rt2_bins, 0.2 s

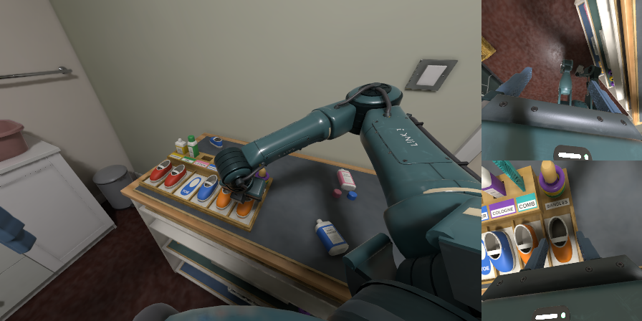R 410 -206 82, 31 -37 -88, -76 -65 1, 55. L 330 238 252, 0 0 -100, 0 -100 0, 110. Base. Camera 109 -37 462, 73 -35 -58, -43 -90 0

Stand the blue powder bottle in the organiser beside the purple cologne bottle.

0 105 106 137 141 164 146 106 128 128 128 128 128 128 0 128 128 128
